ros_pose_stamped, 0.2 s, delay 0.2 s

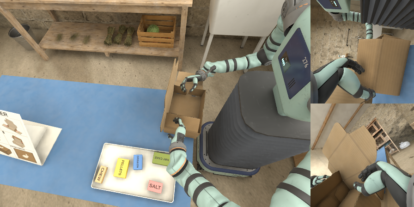R 387 -70 876, 9 99 -4, 99 -9 11, 16, tips 19 30 103, 18 58 105, 4 58 104. L 447 158 911, 46 -52 -72, 35 85 -40, 53, tips 13 -6 105, 17 -69 105, 4 -73 105. Base. Camera 440 424 1616, 13 -47 -87, -99 -14 -7
right_pose: {position: {x: 0.3866, y: -0.0703, z: 0.8763}, orientation: {x: -0.506, y: -0.515, z: -0.537, w: 0.437}}
right_gripper: {position: 0.0156}
right_thumb: {thumb_x: 0.0188, thumb_y: 0.0295, thumb_z: 0.1026}
right_index: {index_x: 0.0179, index_y: 0.0578, index_z: 0.1047}
right_middle: {middle_x: 0.0044, middle_y: 0.0578, middle_z: 0.1043}
left_pose: {position: {x: 0.4472, y: 0.1583, z: 0.9110}, orientation: {x: 0.115, y: 0.919, z: -0.250, w: 0.281}}
left_gripper: {position: 0.0526}
left_thumb: {thumb_x: 0.0128, thumb_y: -0.0057, thumb_z: 0.1046}
left_index: {index_x: 0.0175, index_y: -0.0689, index_z: 0.1053}
left_middle: {middle_x: 0.0039, middle_y: -0.0730, middle_z: 0.1052}
base: {forward: 0.0000, left: 0.0000, turn_left: 0.000}

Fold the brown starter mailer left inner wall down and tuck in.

right_pose: {position: {x: 0.3878, y: -0.0711, z: 0.8715}, orientation: {x: -0.499, y: -0.517, z: -0.547, w: 0.430}}
right_gripper: {position: 0.0297}
right_thumb: {thumb_x: 0.0133, thumb_y: 0.0190, thumb_z: 0.1047}
right_index: {index_x: 0.0177, index_y: 0.0609, index_z: 0.1050}
right_middle: {middle_x: 0.0030, middle_y: 0.0607, middle_z: 0.1046}
left_pose: {position: {x: 0.4433, y: 0.1336, z: 0.8958}, orientation: {x: 0.104, y: 0.931, z: -0.205, w: 0.284}}
left_gripper: {position: 0.0556}
left_thumb: {thumb_x: 0.0128, thumb_y: -0.0060, thumb_z: 0.1045}
left_index: {index_x: 0.0183, index_y: -0.0761, index_z: 0.1053}
left_middle: {middle_x: 0.0039, middle_y: -0.0732, middle_z: 0.1052}
base: {forward: 0.0001, left: -0.0002, turn_left: 0.000}
